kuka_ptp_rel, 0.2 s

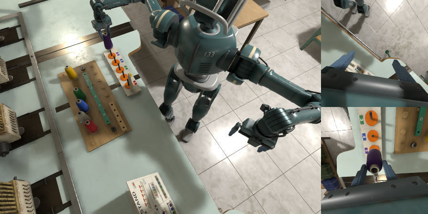R joints 92 136 -91 105 -92 91 -100, 91 -631 217, 0 0 -100, 94 -35 0, 46. L joints 122 75 -95 111 108 -111 40, 362 359 385, 0 0 -100, 0 100 0, 110. Torso joints 474. Base. Camera 724 168 1068, -40 -22 -89, -53 85 3

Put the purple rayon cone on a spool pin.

R: PTP_REL {A1 0.31, A2 0.15, A3 -2.66, A4 0.07, A5 -0.85, A6 -2.30, A7 0.01}
R: GRIP(44.0)
